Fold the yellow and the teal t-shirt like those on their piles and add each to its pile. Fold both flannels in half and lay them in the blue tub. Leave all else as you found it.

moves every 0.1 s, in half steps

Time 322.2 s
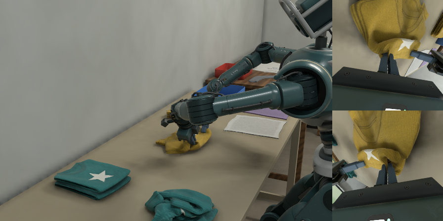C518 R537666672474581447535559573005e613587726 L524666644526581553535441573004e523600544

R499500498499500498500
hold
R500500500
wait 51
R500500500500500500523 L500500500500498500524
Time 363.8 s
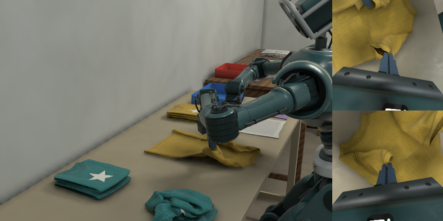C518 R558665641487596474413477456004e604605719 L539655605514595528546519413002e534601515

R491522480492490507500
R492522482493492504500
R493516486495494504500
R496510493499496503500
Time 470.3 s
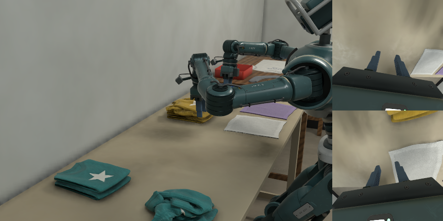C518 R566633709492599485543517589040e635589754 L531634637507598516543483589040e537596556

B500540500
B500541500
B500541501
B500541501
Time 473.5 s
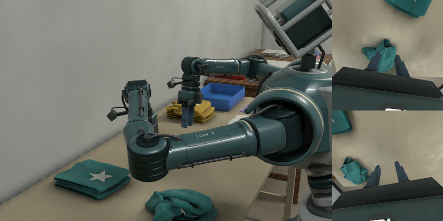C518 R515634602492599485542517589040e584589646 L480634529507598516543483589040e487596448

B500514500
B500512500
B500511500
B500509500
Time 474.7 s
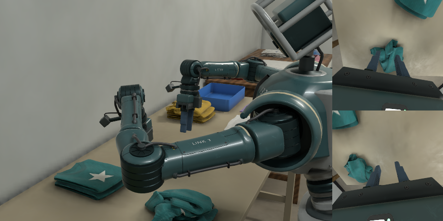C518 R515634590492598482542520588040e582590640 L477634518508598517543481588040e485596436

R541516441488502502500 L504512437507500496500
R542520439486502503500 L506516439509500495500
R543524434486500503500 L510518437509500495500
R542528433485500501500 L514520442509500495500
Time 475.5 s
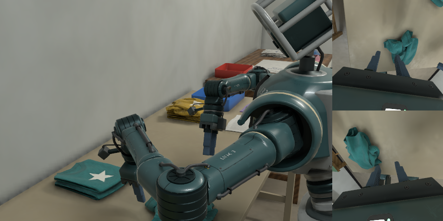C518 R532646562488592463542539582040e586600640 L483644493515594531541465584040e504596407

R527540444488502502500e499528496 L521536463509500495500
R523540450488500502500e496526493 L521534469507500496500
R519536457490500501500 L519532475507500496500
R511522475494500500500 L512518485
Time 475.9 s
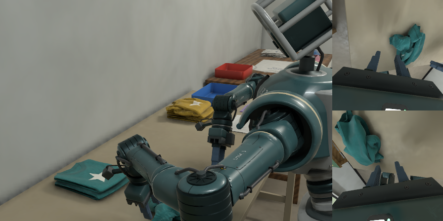C518 R537655552486588455542546578040e586606639 L487651486518591537539459582040e512594400

hold
R500500500 L500500500500500500500
hold
L501500502502500499500
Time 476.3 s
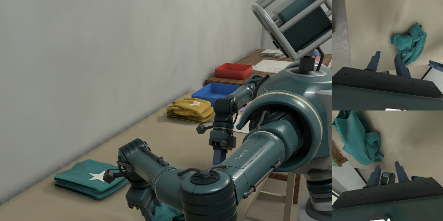C518 R537656550487588454542547578040e586607638 L488652486518591538539458582040e513593399

L508500510509500495500
L515500518516500492497
L522500526524500490500
L526500533527500486500
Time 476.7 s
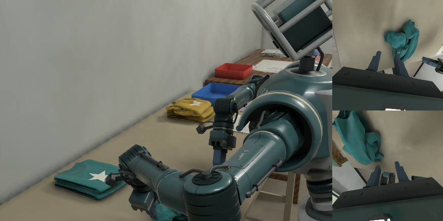C518 R537656551487588454542547578040e586607638 L491652490524583550536445575037e514593398

L528500539529500486500
L529502543527500486500
L530504545525500487500
L530508545523500488500
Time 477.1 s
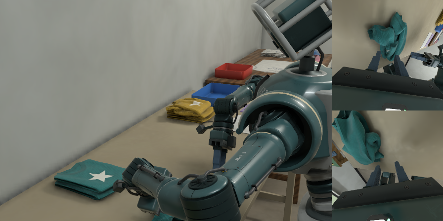C518 R537656551487588454542547578040e586607638 L498652499531570565530428563037e514595399

L527510541520500491500
L525510536516500492500
L516506522509500495500
hold
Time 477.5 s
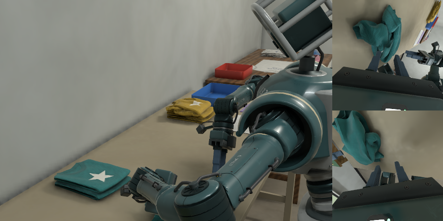C518 R537656551487588454542547578040e586607638 L502654506534561571527421555037e512599401

hold
hold
L502504506495500504497
L503510514489500506500
L505512520486500507500
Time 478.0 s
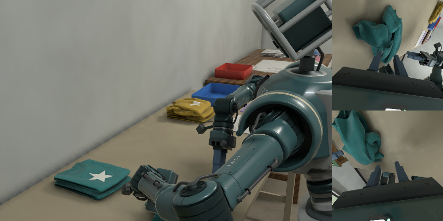C518 R537656551487588454542547578040e586607638 L502655507533565569528424558034e511600402

L505514520484500510500
L507516519486500509500e476506523
L506516517487500506500
L508516516489500504500
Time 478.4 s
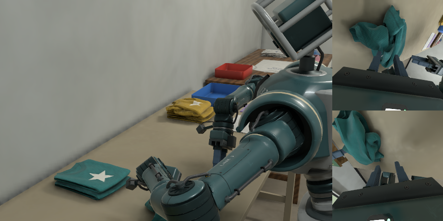C518 R537656551487588454542547578040e586607638 L503658511529574561532432566034e506602407

L506514513491500505500
L503508508
hold
hold
hold
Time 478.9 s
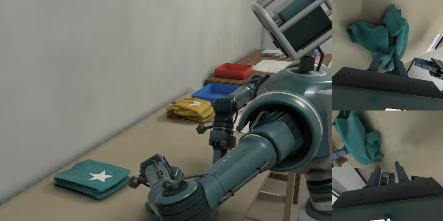C518 R537656551487588454542547578040e586607638 L504660513527576558534436569034e504603409

L500500500499500498493
L500500500499500498486
L501502502
L503502501500500500490
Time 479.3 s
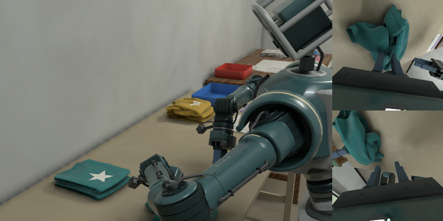C518 R537656551487588454542547578040e586607638 L504661513528576558533436569016e504603409

hold
L501500502500500500494
L501500502
L501500502500500500495
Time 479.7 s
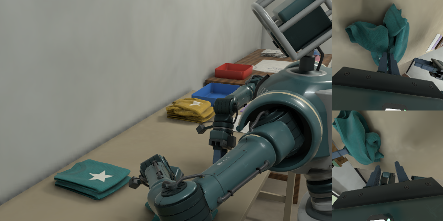C518 R537656551487588454542547578040e586607638 L504661513528576558533436569004e503604409

hold
L501502502
hold
hold
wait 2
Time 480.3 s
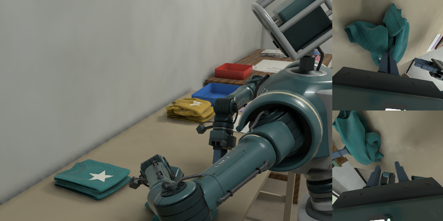C518 R537656551487588454542547578040e586607638 L505661514528576558533435569004e503604410

L497480492503500497500
L494460487507498496500
L492448482511498494500
L489442480514500493500
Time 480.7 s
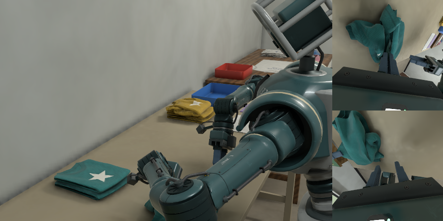C518 R537656551487588454542547578040e586607638 L504654511530573562531431566004e506600406

L487440481514500493500
L483442482514500493500
L484448484513500494500
L485454486511500494500
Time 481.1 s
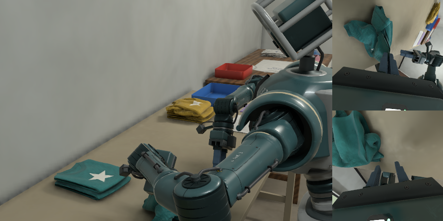C518 R537656551487588454542547578040e586607638 L500641507533564569527424558004e511595401

L491474492507500496500
L497490497
hold
hold
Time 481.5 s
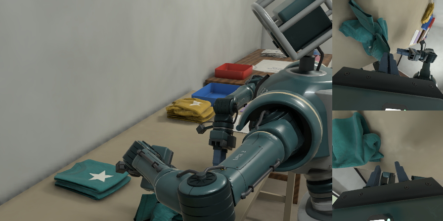C518 R537656551487588454542547578040e586607638 L499638506534562571526421556004e512594400

hold
hold
hold
hold
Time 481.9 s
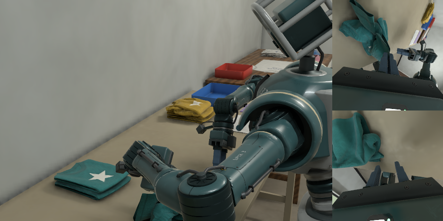C518 R537656551487588454542547578040e586607638 L499638506534562571526421556004e512594400

hold
hold
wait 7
R501498508498498505500 L497484497506506504500
R500496517495494510500 L492466496510510509500
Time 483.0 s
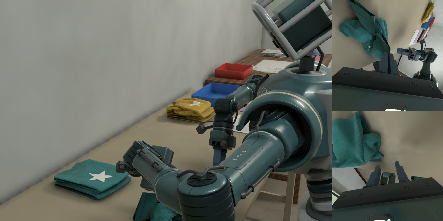C518 R537655551486587454541548578040e587607639 L499637506534561571528421554004e513594400

R499494522493492511500 L490454495513512513500
R499492522493492511500 L492450494515512514500
R498490524492492513500 L492446494515514514500
R498490524493490515500 L492446494516516516500
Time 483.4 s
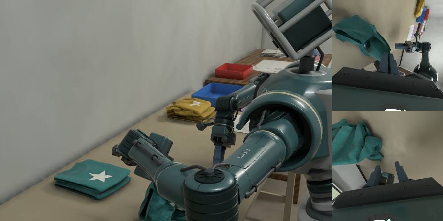C518 R537654556481583448531555577040e596605641 L497626505535557574541420543004e514592398

R496490525493490515500 L490444497518516515500
R496488525493490515500 L489442498518516517500
R494486525494486519500 L489440499519516519500
R493486523493484523500 L492440501519516519500
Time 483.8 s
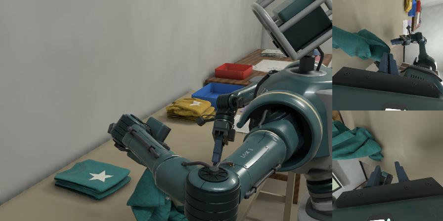C518 R536651562476578442517562576040e606602642 L495614504537552577555421527004e514591398

R491484524494484525500 L490438501519516519500
R492482526496482527500 L490440501518516521500
R491482524496482527500 L490440501518514521500
R489480523495482527500 L490438501520514521500
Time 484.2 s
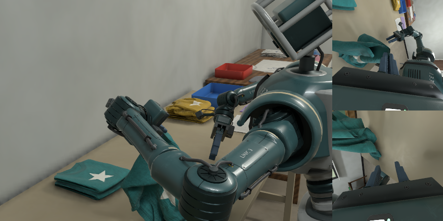C518 R534647567469570436495566575040e614600642 L493600504538548579569428510004e512591400

R491480522494482525500 L491440503520514521500
R491480522496484525500 L491438503520514521500
R491480522496484525500 L492438503517514519500e482496510
R491478518496486527500 L495440504517512518500e483490512
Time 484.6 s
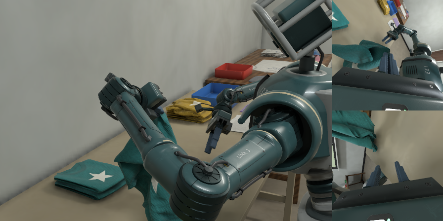C518 R532643572465562430474566571040e619599642 L491587505539543581579440493004e509590402

R491480518496486525500 L495440504518510517500e486494513
R491480516496486525500 L495442504518508515500
R493482515495488523500 L494446502515508514500
R494482515497488522500 L494448502513508514500
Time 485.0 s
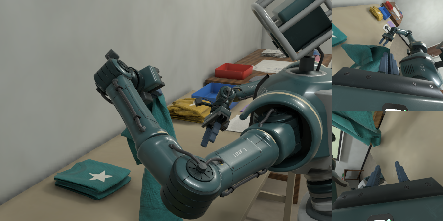C518 R531639575462553424455561565040e621599642 L490575505540537583585451481004e505589405

R494482513496488520500 L497452503513508514500
R493484511497490516500 L497456503513506513500
R496492506497494510500 L498474501
R499496503499498504500 L500490500503502503500
